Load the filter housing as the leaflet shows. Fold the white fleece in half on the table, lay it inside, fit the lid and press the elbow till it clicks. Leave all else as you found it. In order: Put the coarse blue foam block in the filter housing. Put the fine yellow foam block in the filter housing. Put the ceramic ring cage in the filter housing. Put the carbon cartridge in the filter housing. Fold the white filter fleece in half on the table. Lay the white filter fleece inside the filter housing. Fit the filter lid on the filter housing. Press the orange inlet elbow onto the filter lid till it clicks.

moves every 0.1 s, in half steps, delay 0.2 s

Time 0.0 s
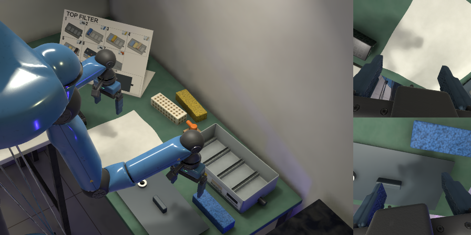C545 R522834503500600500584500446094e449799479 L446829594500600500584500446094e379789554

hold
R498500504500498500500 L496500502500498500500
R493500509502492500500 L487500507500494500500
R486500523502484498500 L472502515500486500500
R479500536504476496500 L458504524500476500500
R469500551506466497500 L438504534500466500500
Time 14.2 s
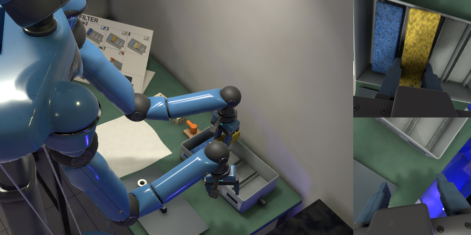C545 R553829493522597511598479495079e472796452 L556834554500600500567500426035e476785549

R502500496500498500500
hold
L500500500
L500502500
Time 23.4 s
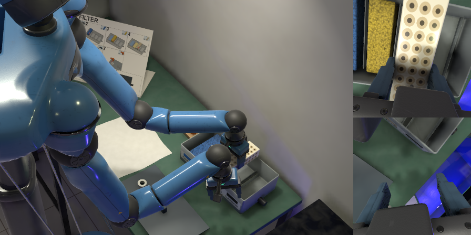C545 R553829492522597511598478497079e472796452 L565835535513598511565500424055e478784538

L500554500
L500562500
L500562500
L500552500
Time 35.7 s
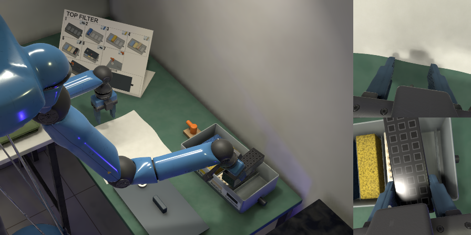C545 R570834519536587534568500427055e470788482 L441857605500600500418500443057e372796563

R515498493500504498500
hold
R498498500
hold
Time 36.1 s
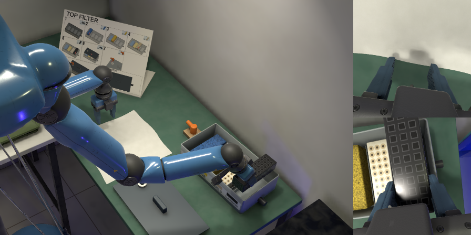C545 R575834517538587532565500424055e474786482 L441857605500600500418500443057e372796563

hold
hold
R496508500
R494522501
R496540502502500498500
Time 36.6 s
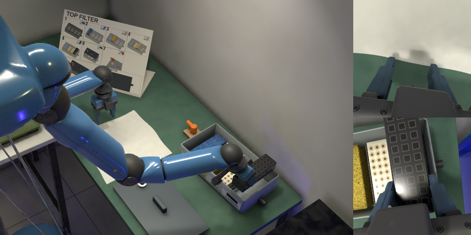C545 R574835516538587532565500424055e473786482 L441857605500600500418500443057e372796563

R498554500
R498564498
R500562500
R500550500500500500500
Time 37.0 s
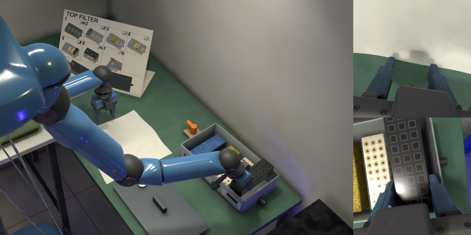C545 R574845517538586533565500424055e473787482 L440857605500600500418500443057e372796563

R500538500
R500526500
R498520500500500500510
R498510500500500500508
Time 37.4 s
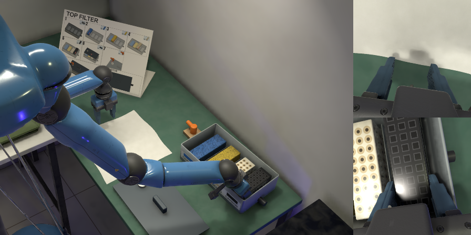C545 R574857517538587533565500424055e476785482 L441857605500600500418500443057e372796563

hold
hold
hold
R500488500 L498498498
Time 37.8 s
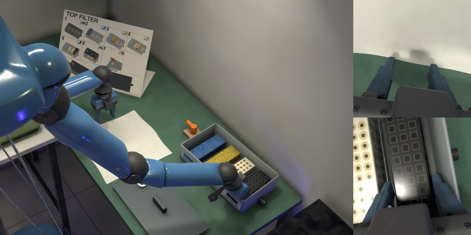C545 R574858517538587533565500424063e476785483 L440857605500600500418500443057e372796563

R500470500
R498444498 L498498500
R496422500
R487410505500496500500
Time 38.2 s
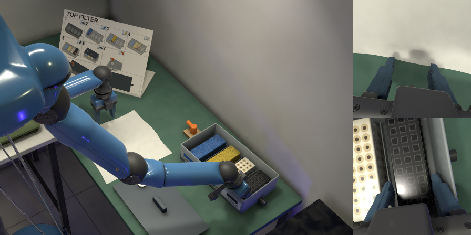C545 R574853517538587533565500424063e474786482 L440857605500600500418500443057e372796563

R469416511498488504500
R433454524493476505500
R402494535489466507500
R386516539487460509500
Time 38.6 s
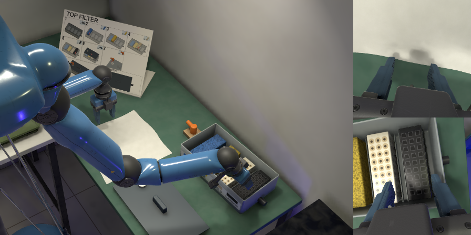C545 R569835518535587534570500428063e468789482 L440857605500600500418500443057e372796563

R384518541485458509497
R384522541485456509500
R386526541485452509500
R388530542483448506500
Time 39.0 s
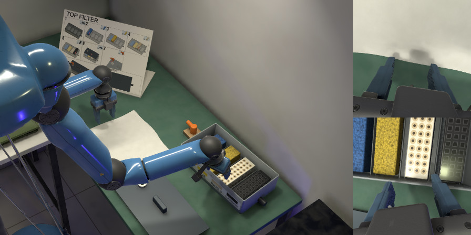C545 R544838527520592532587498451063e456795483 L440857605500600500418500443057e372796563

R388532542483446506500
R390534542483446506500
R392534540482446504500
R394532540482448500500
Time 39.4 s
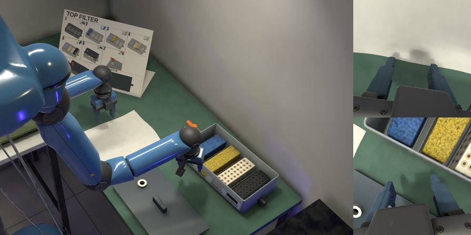C545 R520845536504597525599499489060e446798484 L440857605500600500418500443057e372796563

R394530540482450498497
R396530538482450496500
R402528537484452497500
R417522530488462497500
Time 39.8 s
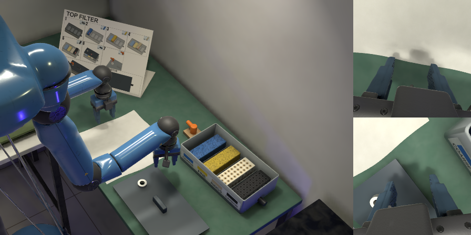C545 R496852544498599511596499528057e438799485 L440857605500600500418500443057e372796563

R433518526490470495500
R456512518494478495500
R475508510498488498500
R487502505500494500500
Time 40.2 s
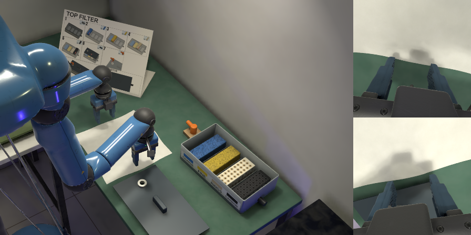C545 R479856551500600501585499553057e433800485 L440857605500600500418500443057e372796563

R496500502500498502500
hold
hold
R502512496 L500512496498498500500
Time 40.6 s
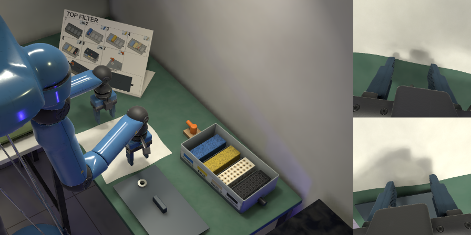C545 R477857552500600500582500557057e433800485 L440857605500600500418500443057e372796563

R505524494500498500500 L501524492
R503532492 L501530490500498500500
R503534494 L503534492
R502528496 L501530494
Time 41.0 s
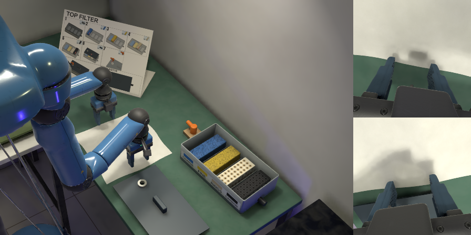C545 R478861551500600500582500558057e433800484 L440861604500600499418500443057e372796563

R502520498498500500487 L500520498500500500487
R500512500 L500512500
R500510500500500500490 L500510500500500500490
R502508500500500500490 L500508500
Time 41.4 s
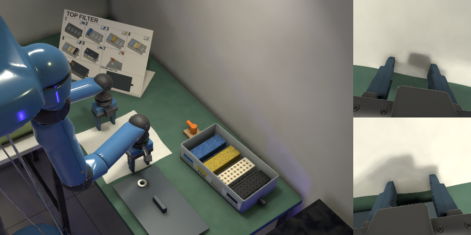C545 R478865550500600500582500558055e433800485 L441865603500600500418500442056e373796563

R502508500500500500490 L500508502500500500490
R502508500500500500490 L500508502500500500490
R500510500500500500490 L500510502500500500490
R500508500500500500490 L500508502500500500490
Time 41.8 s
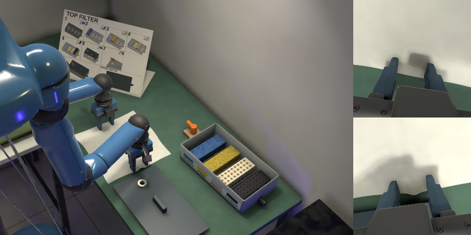C545 R478865550500600500582500558041e433800485 L441865603500600500418500442046e373796563

R502508500500500500490 L500508502500500500490
R502506500498500500490 L502506502500500500490
L500504502500500500490
R500504500500500500490 L500504502500500500490
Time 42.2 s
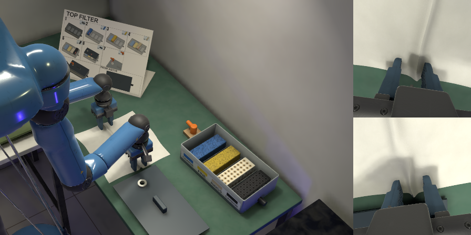C545 R478865550500600500582500558033e433800485 L441865603500600500418500442035e373796563

R500504500500500500490 L500504500500498500490
R500504500500500500491 L500504500500498500490
R500504500500500500492 L500504502500500500491
R500504498500500500495 L500504502500500502491
